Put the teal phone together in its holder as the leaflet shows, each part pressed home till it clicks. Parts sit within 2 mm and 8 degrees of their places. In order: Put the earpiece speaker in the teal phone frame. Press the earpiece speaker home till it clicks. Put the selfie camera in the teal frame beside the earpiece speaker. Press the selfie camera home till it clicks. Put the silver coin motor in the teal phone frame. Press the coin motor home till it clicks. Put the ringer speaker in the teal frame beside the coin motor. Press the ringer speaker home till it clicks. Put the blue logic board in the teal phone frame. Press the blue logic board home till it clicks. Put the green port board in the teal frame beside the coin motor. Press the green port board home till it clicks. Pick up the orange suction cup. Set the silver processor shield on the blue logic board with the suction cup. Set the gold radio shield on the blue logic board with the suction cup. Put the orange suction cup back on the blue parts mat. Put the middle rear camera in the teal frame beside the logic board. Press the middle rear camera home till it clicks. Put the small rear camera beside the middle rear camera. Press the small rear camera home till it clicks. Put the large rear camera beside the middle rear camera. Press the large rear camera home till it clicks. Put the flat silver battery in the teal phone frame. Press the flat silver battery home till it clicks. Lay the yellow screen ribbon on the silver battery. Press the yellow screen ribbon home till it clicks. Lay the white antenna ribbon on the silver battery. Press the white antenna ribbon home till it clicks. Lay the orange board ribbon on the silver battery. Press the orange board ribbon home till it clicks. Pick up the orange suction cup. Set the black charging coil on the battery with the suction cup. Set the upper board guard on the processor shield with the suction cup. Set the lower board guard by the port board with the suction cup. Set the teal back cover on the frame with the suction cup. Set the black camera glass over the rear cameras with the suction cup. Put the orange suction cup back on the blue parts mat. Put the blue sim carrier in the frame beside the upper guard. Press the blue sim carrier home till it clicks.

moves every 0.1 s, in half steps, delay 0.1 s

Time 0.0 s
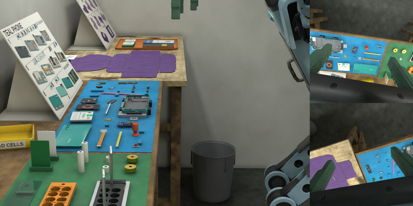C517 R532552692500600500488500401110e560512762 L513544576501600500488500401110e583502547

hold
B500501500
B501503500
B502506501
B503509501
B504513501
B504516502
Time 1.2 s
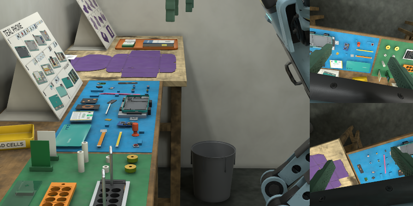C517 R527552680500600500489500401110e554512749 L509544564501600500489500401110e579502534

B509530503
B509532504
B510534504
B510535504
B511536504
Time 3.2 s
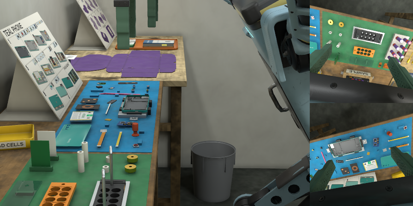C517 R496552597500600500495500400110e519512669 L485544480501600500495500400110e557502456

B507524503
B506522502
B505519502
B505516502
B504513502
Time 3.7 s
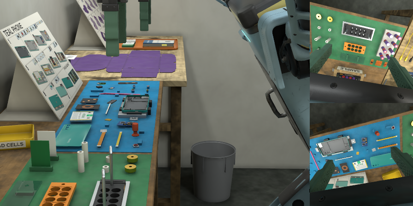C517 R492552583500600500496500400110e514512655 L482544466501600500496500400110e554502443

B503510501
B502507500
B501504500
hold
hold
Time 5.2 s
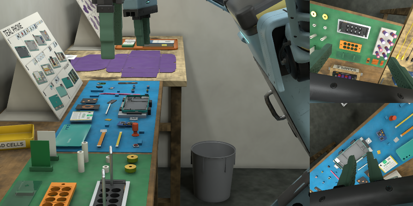C517 R491569603507600495448500414022e520521674 L481544461500600500496500400110e553502438

R502564586495550493500
R500564585494548494500
R500562585493548496500e562542561
R500562585493548496500e567540556
R502562586495548497500e568540550
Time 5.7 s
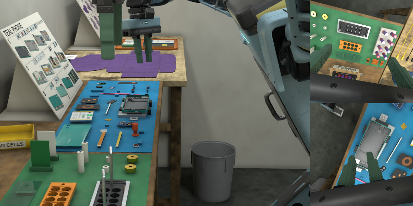C517 R491587626509599486415500447022e535534693 L481544461501600500496500400110e553502438

R502564586495548497500
R501564583492548498500
R501564579492546498500
R502562565496538500500
R500558548497528501500
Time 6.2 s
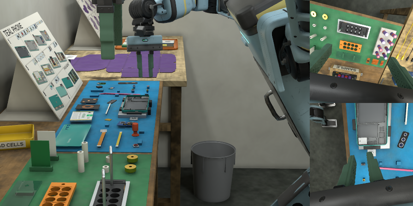C517 R491604649503597476401501490022e553546704 L481544461501600500496500400110e553502438

R499550527497514501500
R499538511500506500500
R499522502
R500510500
R500504500
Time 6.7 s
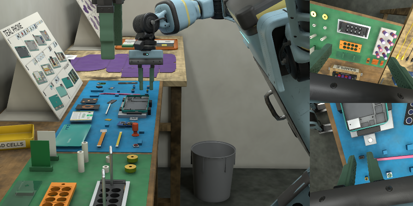C517 R491616656500597474400501504022e557550706 L481544461501600500496500400110e553502438

hold
hold
hold
R499504497
R500510496
R501512494
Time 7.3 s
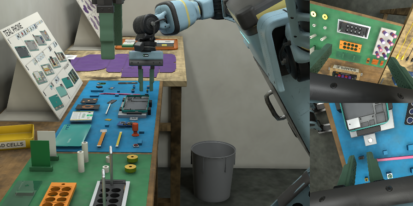C517 R491617655500597474400501503022e557550706 L481544461501600500496500400110e553502438

R500510496
R501508498
R501504498
R501502498499500502500
hold
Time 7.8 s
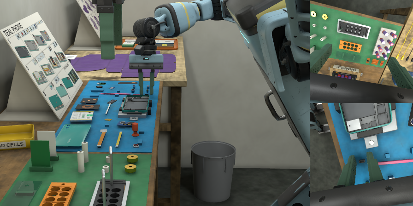C517 R491619654500597474400501503022e557551706 L481544461501600500496500400110e553502438

hold
hold
R499500502500500500497
R499500502500500500496
R500500500500500500497
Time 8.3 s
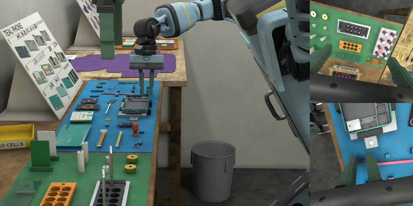C517 R491619654499597474400500503019e557551706 L481544461501600500496500400110e553502438

hold
R500500500500500500497
hold
R500500500500500500497
hold
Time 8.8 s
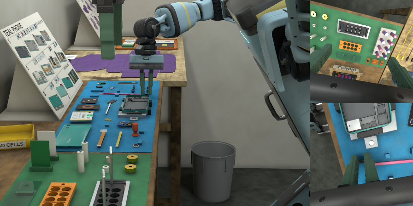C517 R491619654499597474400500503013e557551706 L481544461501600500496500400110e553502438

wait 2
R498492499
R499486495
R492478477e484486496
R484474459e466478490
R477480443e454482480
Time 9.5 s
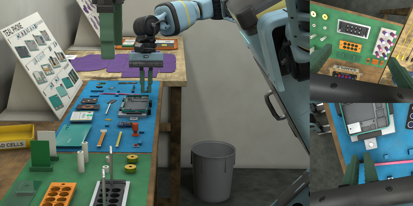C517 R491616652499597474400500503012e556549706 L481544461501600500496500400110e553502438

R476492438
R483498453
R492500474
R497500489
hold
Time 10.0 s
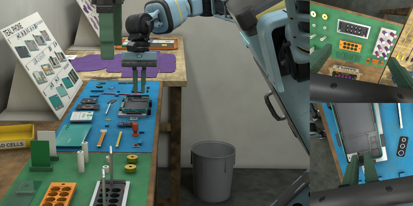C517 R486614640499597474400500503012e545546701 L481544461501600500496500400110e553502438

hold
R500504500
R500510500
R497510501
R497506501498500499500
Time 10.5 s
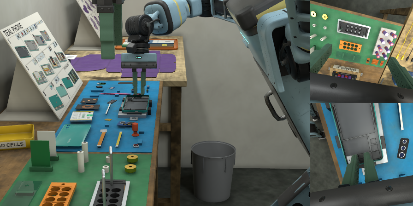C517 R486615640499597474400500503012e545547701 L481544461501600500496500400110e553502438

R500504500
hold
hold
R500502500500500500504
hold
R500500500
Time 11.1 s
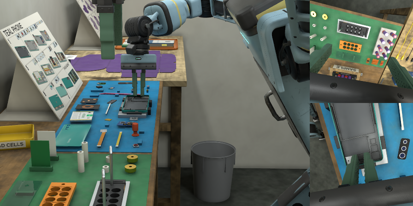C517 R486616640500596473400501503012e545547701 L481544461501600500496500400110e553502438

hold
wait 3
R500498500
R500494500
R498496499
R498498496502500501500
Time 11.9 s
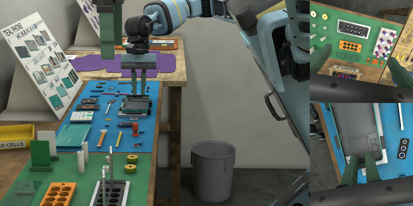C517 R486615640500596473400501503016e545547701 L481544461501600500496500400110e553502438

hold
hold
hold
R500500500500500500485
hold
hold
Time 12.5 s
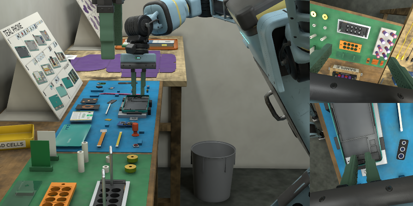C517 R485615639499597474400500503009e544547701 L481544461501600500496500400110e553502438

hold
R500502500
R500504500
R500508500
R500514500
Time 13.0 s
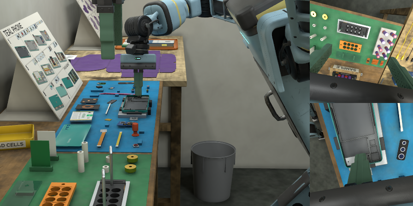C517 R485616639499597474400500503000e544547701 L481544461501600500496500400110e553502438

R500516500
R502522501
R502524501
hold
R502518501
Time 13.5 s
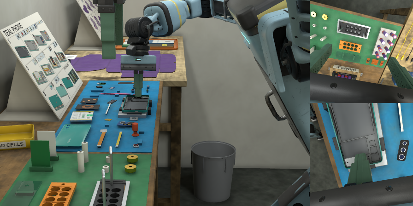C517 R485616639498596474400499503000e544548701 L481544461500600500496500400110e553502438

R502504501
R502490501508500498500
R502480501522500498500
R501472498533500498524
R499472497538500498500e457464471
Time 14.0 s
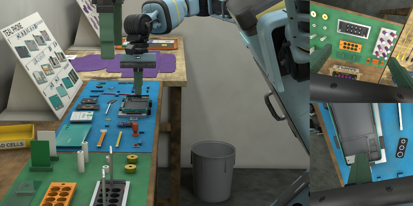C517 R485614639500599484400500503000e542546699 L481544461501600500496500400110e553502438

R498478499528500500500e466466474
R500490500513500501500e483486486
R502498501e494498494
hold
hold
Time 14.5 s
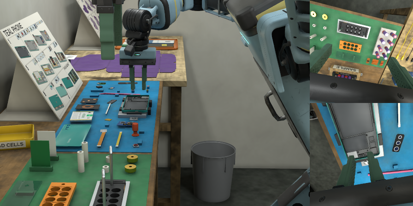C517 R485610639500600501400500503024e535540695 L481544461501600500496500400110e553502438

hold
hold
R501502507498500499500
R503500518496500500500
R510500543488500500500
R515500566481500501493
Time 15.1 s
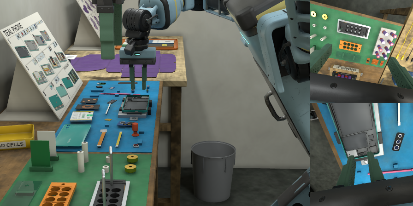C517 R485610640500600500400500503024e537541696 L481544461501600500496500400110e553502438

R520502583477500501500
R521504588477500501500
R521510581478500499500
R517518567482500499500
R510524543488500500500
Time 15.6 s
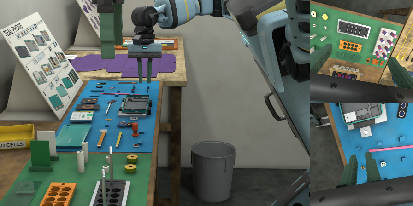C517 R490611659500598482400500503017e559548706 L481544461501600500496500400110e553502438

R504526521
R501518507
R501510503500500500500
R500504500
hold
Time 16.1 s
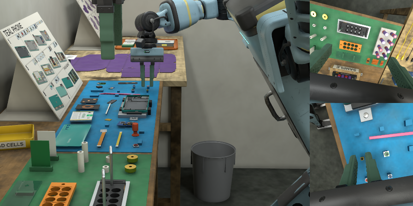C517 R492616667500597474400501503017e563551708 L481544461501600500496500400110e553502438

hold
R500506500
R499512497
R499514497
R499510497
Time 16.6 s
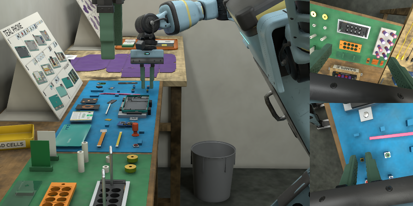C517 R492618667500597474400501503017e563551708 L481544461501600500496500400110e553502438

R500508500
Re499492502
hold
hold
hold
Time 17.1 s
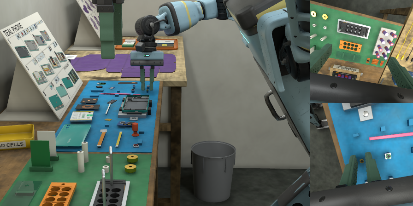C517 R492619667500597474400500503017e562550707 L481544461500600500496500400110e553502438

R500500500500500500497
R500500500500500500496
hold
R500500500500500500497
hold
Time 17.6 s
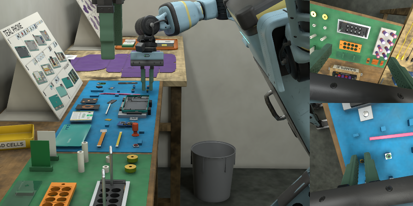C517 R492619667500597474400501503010e562550707 L481544461501600500496500400110e553502438

R500500500500500500497
hold
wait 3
R499494497
R497486494
R491478476
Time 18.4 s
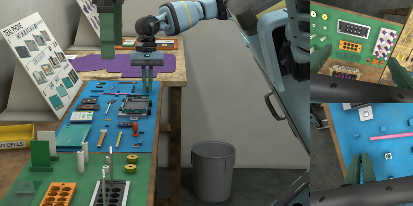C517 R492619667500597474400501503007e562550707 L481544461501600500496500400110e553502438

R485474454
R478482430498500499500
R471494414497500501500
R470500411
R474500421e439486474
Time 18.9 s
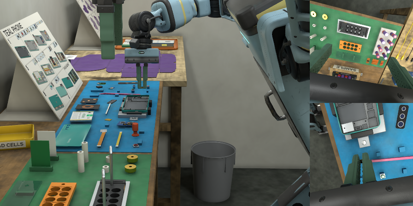C517 R487614653500596473400501503007e553548704 L481544461501600500496500400110e553502438

R481500445e456486480
R489500471
R497500489
hold
hold
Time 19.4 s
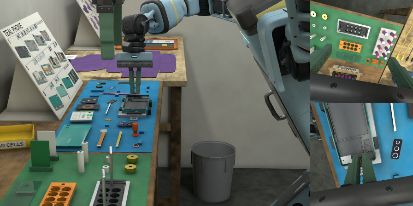C517 R483614640500596473400501503007e543546700 L481544461501600500496500400110e553502438

hold
R500506500
R498510499
R498510499
R500506500
R500504500
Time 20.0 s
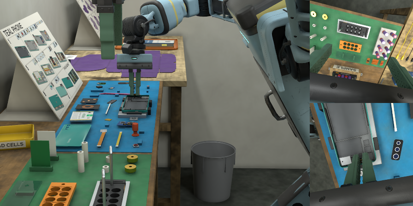C517 R482616640500596473400501503007e542546700 L481544461501600500496500400110e553502438

hold
hold
R500500500500502500504
hold
R501500498500500500500
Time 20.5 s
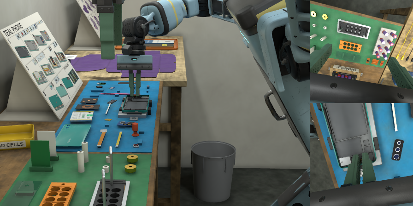C517 R482616640500596473400501504009e542546700 L481544461501600500496500400110e553502438

hold
hold
R500500500
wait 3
R500494500
R500490500
R499492497
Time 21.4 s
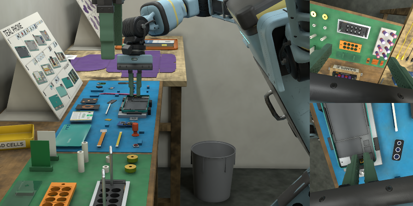C517 R483616640500596473400501504011e542546700 L481544461501600500496500400110e553502438

R499498495
hold
hold
R502500501500500500490
hold
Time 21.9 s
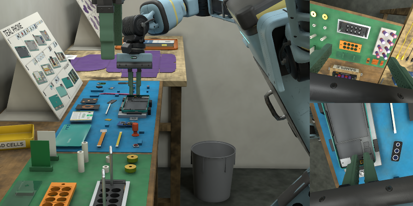C517 R482615639500596473400501504011e542546699 L481544461501600500496500400110e553502438

hold
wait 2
R499502502
R499506502
R500512500
R499516497
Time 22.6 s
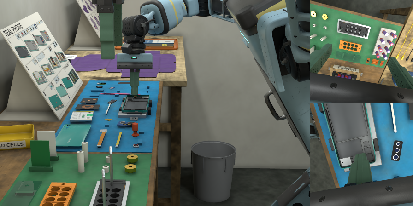C517 R482615639500596473400501504000e542546700 L481544461501600500496500400110e553502438

R501520498
R501524498
R501526498
R501524498
R501512498
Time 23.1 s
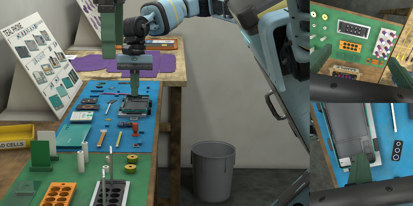C517 R482616639499596473400500504000e542547700 L481544461500600500496500400110e553502438

R501498498501500498500
R501486498514500499500
R499476497530498501524
R499470497535498499500e461462471
R501474498533500498500
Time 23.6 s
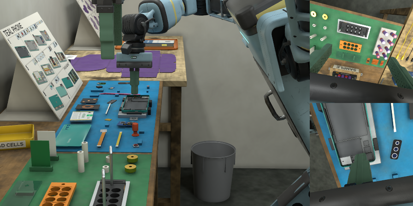C517 R482613639500599484400500503005e539544698 L481544461501600500496500400110e553502438

R500484500523502499500
hold
hold
R500500500
R500500500
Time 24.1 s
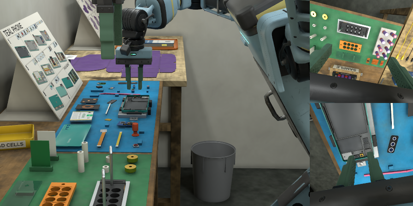C517 R482610639500600501400500504024e533539693 L481544461501600500496500400110e553502438

R502500508
R504500521503500499500
R511500550507500499500
R517500574512500500496
R520500590516498500500
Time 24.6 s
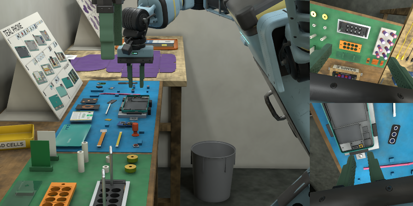C517 R484610644501600503400500504024e537540695 L481544461501600500496500400110e553502438

R522500595517500498500e550506529
R522500598517500498500e551502524
R522500598517500498500
R521508593517500498500
R518514582514500499500
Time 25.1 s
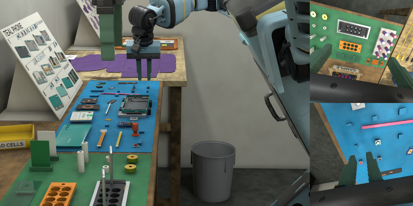C517 R489610670501598518400501503020e551542703 L481545461501600500496500400110e553502438

R514524556510500499500
R506528529
R501522510
R501512503502500501500
hold
